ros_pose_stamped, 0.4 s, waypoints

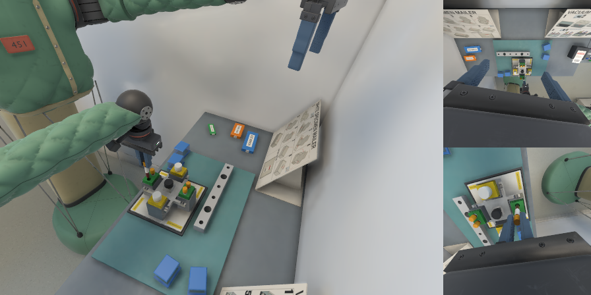R 577 11 200, 1 -1 -100, -97 -23 0, 13. L 912 158 609, 0 0 -100, 0 -100 0, 110. Base. Camera 1001 -279 740, -35 64 -68, 82 56 11
right_pose: {position: {x: 0.5771, y: 0.0110, z: 0.2004}, orientation: {x: 0.785, y: -0.619, z: 0.004, w: 0.000}}
right_gripper: {position: 0.0132}
left_pose: {position: {x: 0.9122, y: 0.1582, z: 0.6088}, orientation: {x: 1.000, y: 0.000, z: 0.000, w: 0.001}}
left_gripper: {position: 0.1100}
base: {forward: 0.0000, left: 0.0000, turn_left: 0.000}

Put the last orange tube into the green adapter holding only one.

right_pose: {position: {x: 0.5770, y: 0.0140, z: 0.1854}, orientation: {x: 0.785, y: -0.619, z: 0.004, w: 0.001}}
right_gripper: {position: 0.0098}
left_pose: {position: {x: 0.9122, y: 0.1582, z: 0.6087}, orientation: {x: 1.000, y: 0.000, z: 0.000, w: 0.001}}
